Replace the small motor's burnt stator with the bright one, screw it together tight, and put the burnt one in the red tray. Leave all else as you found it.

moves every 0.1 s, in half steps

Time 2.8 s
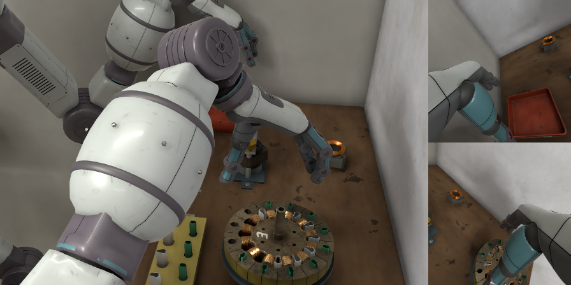C534 R526621404501600500599499512119t521486652i530630654m506630655e449613308 L507629525499600500401499488119t521513652i530370654m506370654e418666522

hold
B497498503
B490493511
B480485522
B470477533
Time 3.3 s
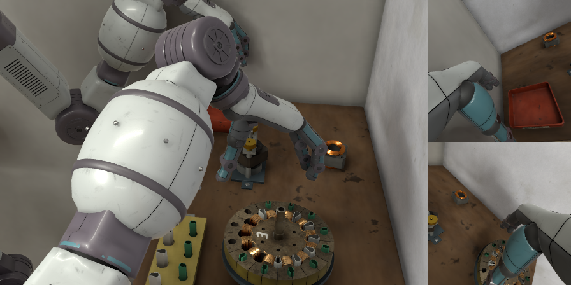C534 R523621408500600500599500516119t521486652i530630654m506630655e450613308 L499630527499600499401499484119t521513652i530370654m506370654e412666521

B462471541
B456466548
B452463552
B451462554
B453463553
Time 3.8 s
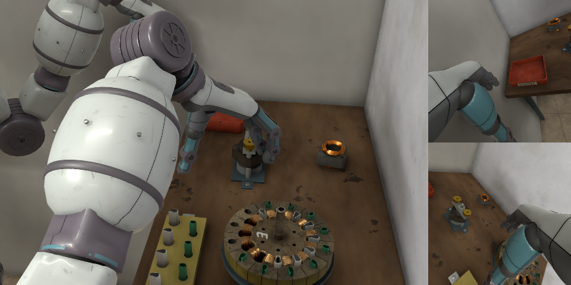C534 R506621415501600500594499534119t521486652i530630654m506630655e452613305 L461629529500600500406499467119t521513652i530370654m506370654e378666508

B457466549
B462471542
B469477534
B479484524
B489492513
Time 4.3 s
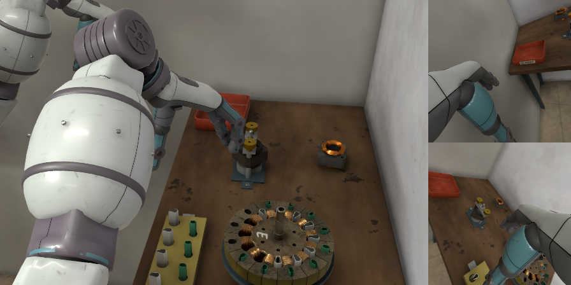C534 R493620419501600500589499545119t521486652i530630654m506630655e454613303 L434629526500600500411500455119t521514652i530370654m506370654e353666494

hold
hold
hold
hold
hold
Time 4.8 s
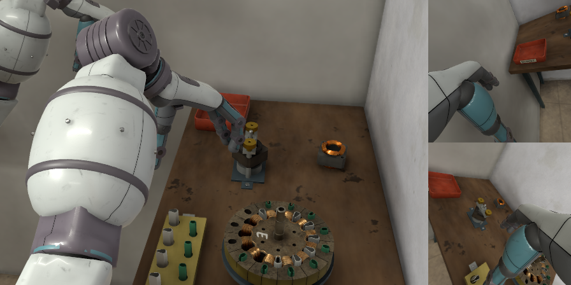C534 R494621420501600500589499545119t521486652i530630654m506630655e455613303 L434630527499600500411499455119t521514652i530370654m506370654e352666494

hold
hold
hold
hold
Ri498500500m500490500
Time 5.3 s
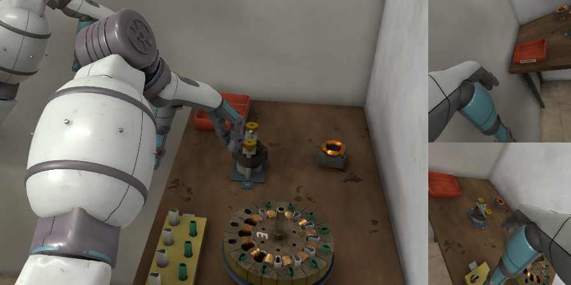C534 R493621420501600500589499545119t521486652i530630654m506630655e454613303 L434630527499600500411499455119t521514652i530370654m506370654e352666494

Ri496500500m500463493
Ri493500499m501435468
Ri493500499m502438450
Rm504463448
hold
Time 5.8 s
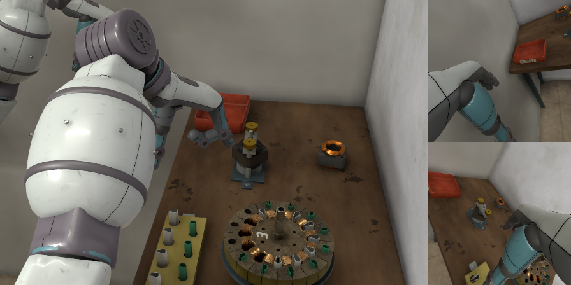C534 R493621420501600500589499545086t521486652i522629653m508557607e454613303 L434630527499600500411499455119t521514652i530370654m506370654e352666494

Rm500498488
Rm500499496
Rm500500498
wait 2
R501500501i500497501
R509500508500506500500t500504501i500490502
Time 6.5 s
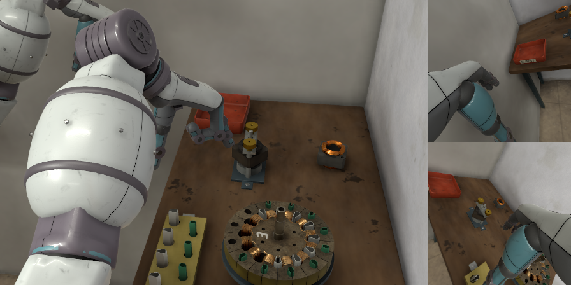C534 R493621420501600500589499545085t521486652i521629653m509555593e454613303 L434629527499600500411499455119t521514652i530370654m506370654e352666494

R516502518500514500500t500507502i500486502
R529504534500526500500t500510501i500486501
R539506546500534500500t500511500i500488500e533502575
R544506555499538499500t500511500i500489500e543478573
R547504555499538499500t500510500i500489500e547456569
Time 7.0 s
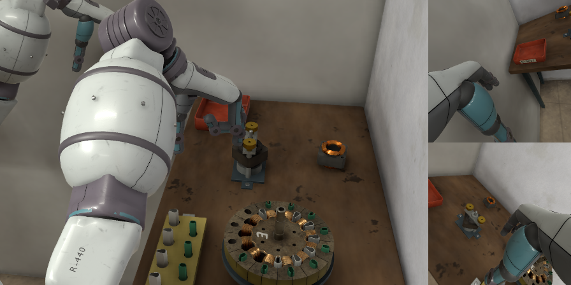C534 R502622430500600500598500520059t522501653i521607655m509555593e461613317 L434629527499600500411499455119t521514652i530370654m506370654e352666494

R546504553499540499500t500510500i500489500e547448566
R546506550500540500500t500511500i500489500e545448569
R546506553500540500500t500511500i501489500e540448570
R547506552499538499500t500511500i500495500e536444572
R546504553499538499500t500510500i501496500e533442575
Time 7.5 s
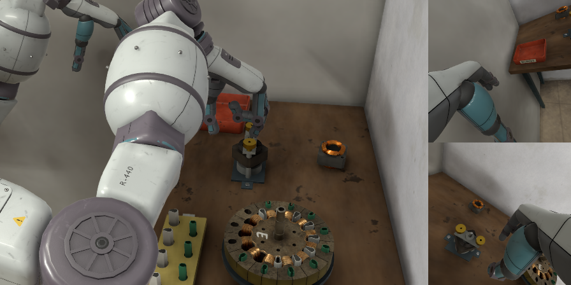C534 R513623442500600500599500489037t522516653i522593655m509555593e472600335 L434629527499600500411499455119t521514652i530370654m506370654e352666494

R544504549500536497500t500504500i500499500e528446572
R534502539501530499500t500508499i501487498m500500498e519458558
R523500525501520499500t500499500i500499500m500499500e510472541
R510502513500510500500t500502500m500500501e504488521
R503500503t500502500m500500501
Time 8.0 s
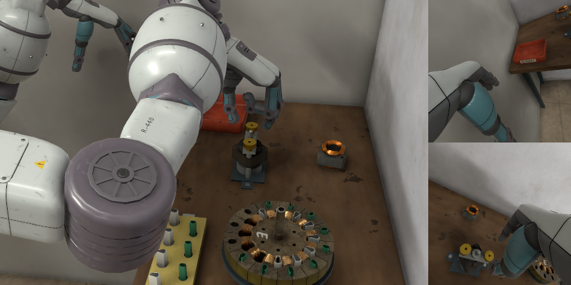C534 R521624451500600500594500466029t522522653i522590655m509554593e476590348 L434630527499600500411499455119t521514652i530370654m506370654e351666494

hold
hold
R500504500500510500500i500498500e504488507
R500510503500520500500t499504500i500495500e507476515
R500512503500530500500t499505500e507472524
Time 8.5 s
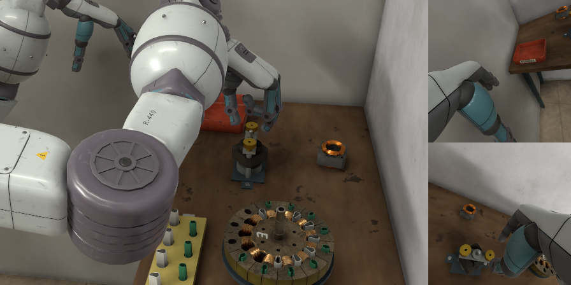C534 R521625451500600500591500458024t521527653i522588655m509554593e477588350 L434629527499600500411499455119t521514652i530370654m506370654e352666494

R500514503499534499500t500504500e506472531
R499516501499536499500i500497500e506474534
R500516503500538500500t501509498i501489498m500500497e507470535
R499516501500538500500t500501500i500499500m499500500e507460532
R499514501500536500500i500502500m500500501e507448532
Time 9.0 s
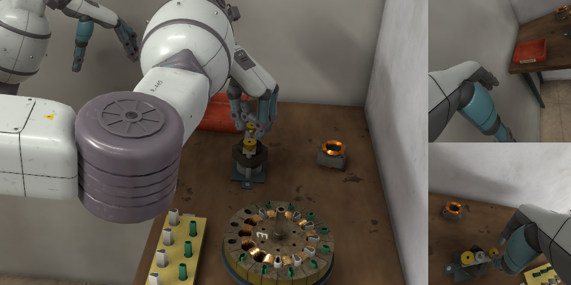C534 R521629451500600500574500433012t522534652i523580654m509554591e479580358 L434630527499600500411499455119t521514652i530370654m506370654e352666494

R499518501500526500500e506454525
R500526500500514500500e504466518
R500530500e502482510
R503524500e501488507
R500514500500500500500
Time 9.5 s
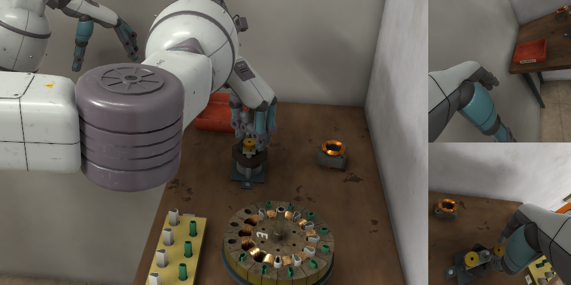C534 R521636452500600500565500424018t521531653i523585655m509554593e480573362 L434630527499600500411499455119t521514652i530370654m506370654e351666494

hold
hold
Rt500501500i500499500
Rt500504500i500496500
hold
Rt500504500i500496500
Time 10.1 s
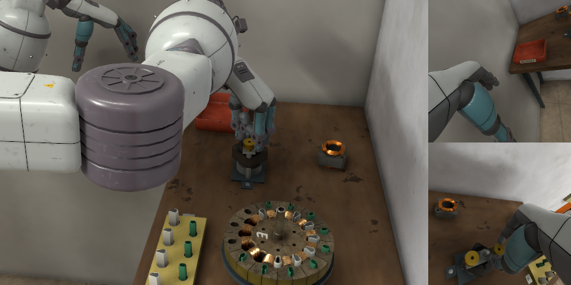C534 R521636452500600500565500424015t521533653i523583655m509554593e480573362 L434629527499600500411499455119t521514652i530370654m506370654e352666494

Rt500503500i500496500
Rt500503500i500496500
Rt500503500i500501500
Ri500497499
Rt501510497i502488497m500500497
Rt502518495i504479494m500499496
R500500500500496500500t502521493i504477492
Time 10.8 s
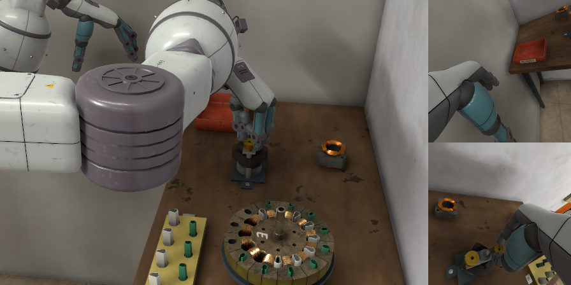C534 R521636452500600500565500424007t522538653i524577655m509554590e480573362 L434630527499600500411499455119t521514652i530370654m506370654e352666494

R500500500500474500500t502522493i503477492m500500496e503464477
R500500500499448501500t502523493i503477492m500500496
R500500497500434500500m500500496
R500502497501432501500t503525492i504475491m500500496
R500500497501432501500m500500496
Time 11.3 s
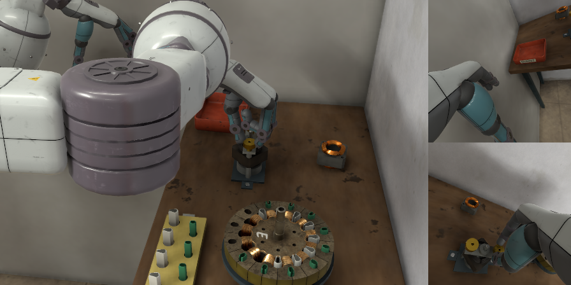C534 R521636452500600499593500463007t522538653i524577654m509554584e480566351 L434630527500600499411499455119t521514652i530370654m506370654e351666493

R500502497501436501500t503525491m500500496
R500502497501458501500m500500496
R500502497503482500500
R501502499m500501498
R501502499500500500500
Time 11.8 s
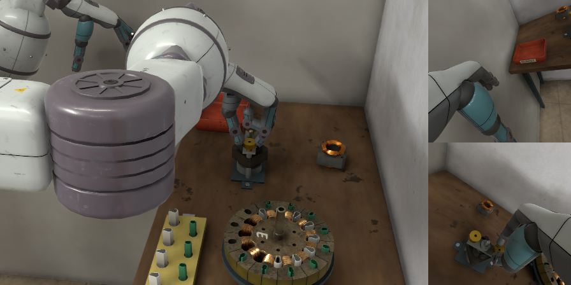C534 R521636452500600500599500487007t522539653i524577655m509554580e479564342 L434630527500600500411499455119t521514652i530370654m506370654e351666493

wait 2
Rt501519494i503481493m500501499
Rt500506498i501494498m500501500
Rt500499500i500501500m500499500
Rm500499501
Ri500501500
Rt500500499
Rt500498500i500503500
Rt500496500i499504500
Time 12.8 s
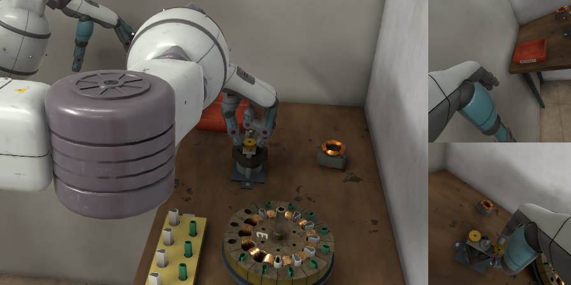C534 R521636452500600500599500487012t522535653i523580655m509555580e480564342 L434630527499600500411499455119t521514652i530370654m506370654e351666494

hold
hold
Rm500499506
Rt499500500m500500507
Rm500500508
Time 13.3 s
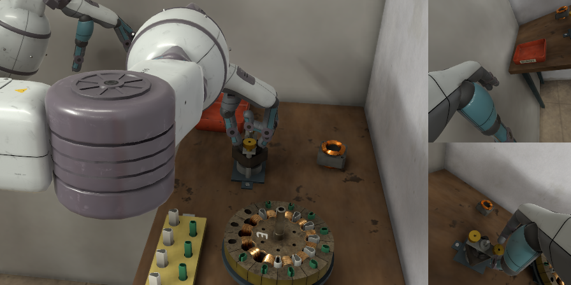C534 R521636452500600500599500487016t522532653i523583655m509554585e480564342 L434629527499600500411499455119t521514652i530370654m506370654e351666494

Ri500501500m500500506
Rm499500506
R499500501m500500503
R493500501m500500503
R486502506
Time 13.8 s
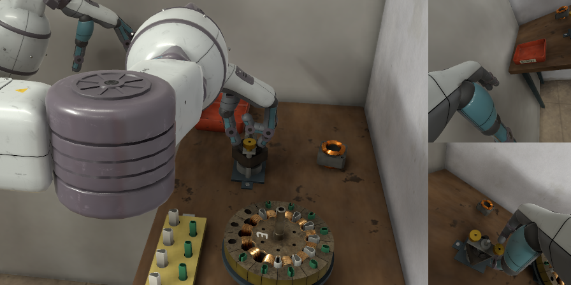C534 R520636452500600500599500487016t521532653i523584655m509554592e480564342 L434629527499600500411499455119t521514652i530370654m506370654e351666494

R479502521
R483500534
R520500525i500497500m500501500
R555500501i500496500e501494507
R539500477i500499500e498492482
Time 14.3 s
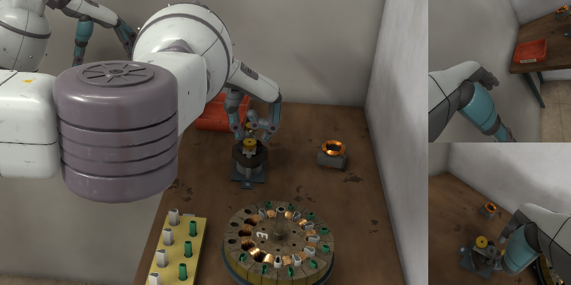C534 R524636456500600499599500487016t521532653i523584655m509554593e480564347 L434630527499600500411499455119t521514652i530370654m506370654e351666494

R501500465
R492498456
R502500452t497501500
R478500471t497504500
R448500496t498505500
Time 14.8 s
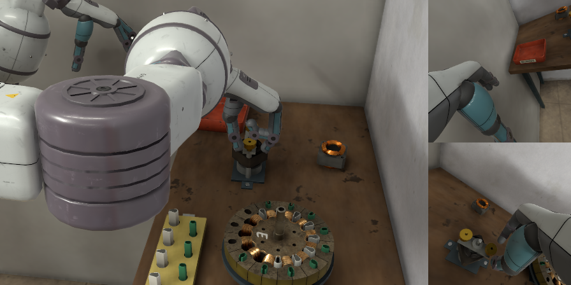C534 R522636447500600500599500487018t521531653i523584655m509555593e479564338 L434629527500600500411499455119t521514652i530370654m506370654e351666493

R463500523t500502500
R500498537
R505500547
R496502547i501496499
R522500527i501495499
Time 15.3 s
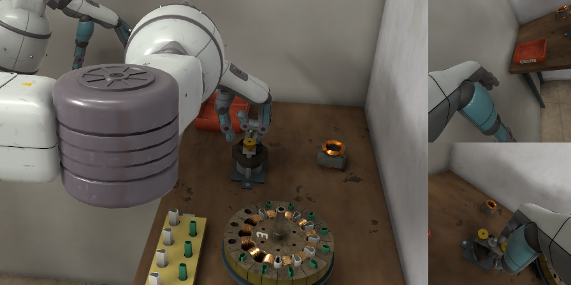C534 R518636457500600500599500487017t521533653i523585655m509555593e480564346 L434630527499600500411499455119t521514652i530370654m506370654e351666494

R557498499i500496499
R539498477i500499500
R500500463i500501500
R491500455t499500500
R504500453
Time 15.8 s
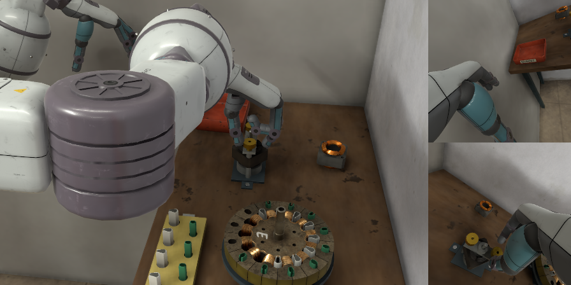C534 R523636450500600500599500487021t522528654i523584654m509555593e479564341 L434629527500600499411499455119t521514652i530370654m506370654e351666493

R478500473
R448502496t499505499
R462502522e503494517
R499500535
R505498547t501500500i500498500
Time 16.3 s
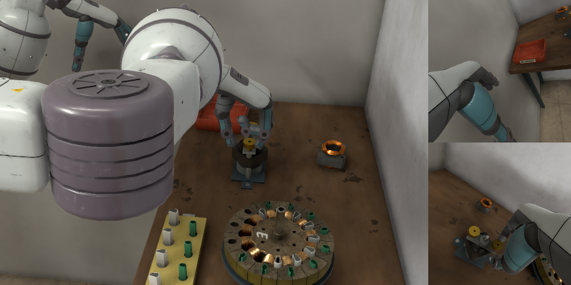C534 R518636452500600500599500486018t521533653i522588655m509555593e479564341 L434629527499600500411499455119t521514652i530370654m506370654e352666494

R496500547i500495500
R522500527
R555500501i500495500
R539498477i500499500
R501500465i500501500
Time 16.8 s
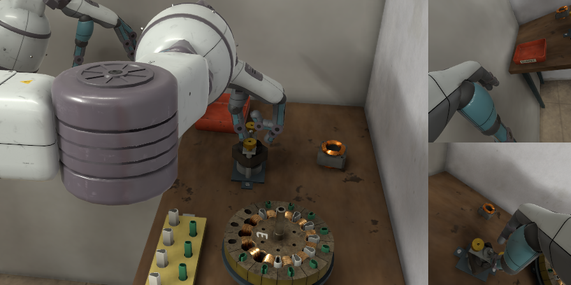C534 R524636454500600500599500487016t524532653i523582655m509555593e480564346 L434630527499600500411499455119t521514652i530370654m506370654e351666494

R492500456t499500500
R504500453t497501500
R478500471t496504499
R448500496t497506499
R462500522t499503500
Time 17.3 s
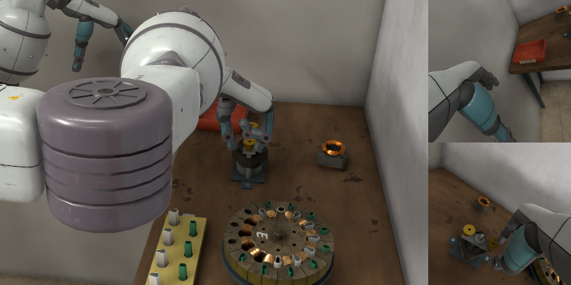C534 R518636448500600500599500487017t520532653i523584655m509555593e479564338 L434629526499600500411499455119t521514652i530370654m506370654e352666494

R500500537t501501500
R505500547t501500500
R496500547t501499500i501496499
R522500527i501495499
R555498501
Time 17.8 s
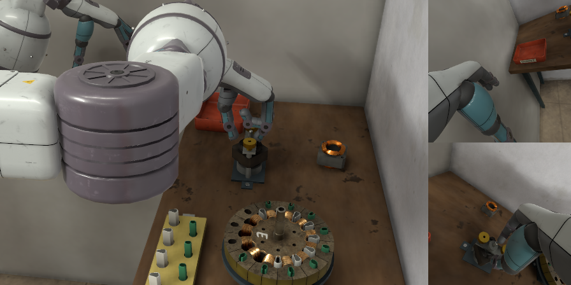C534 R521636457500600499599500487016t521532653i523583655m509555593e480564347 L434630527499600500411499455119t521514652i530370654m506370654e352666494

R538498476i499500500
R500500463
R492500456i500501500
R502500455
R478500473t497504499
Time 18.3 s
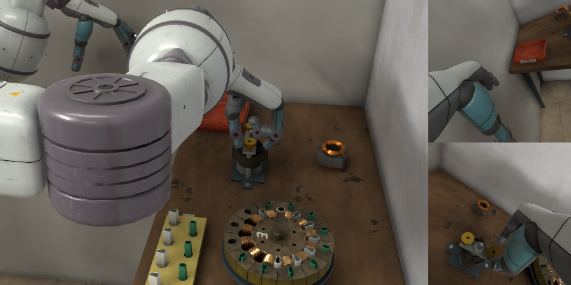C534 R523635448500600500599500487020t521529654i523584655m509555593e479564339 L434629527500600500411499455119t521514652i530370654m506370654e351666494

R448502496t499506499e498494490
R462502522e503494517
R499498535t501501500
R505500547
R496500547t500499500i500495499
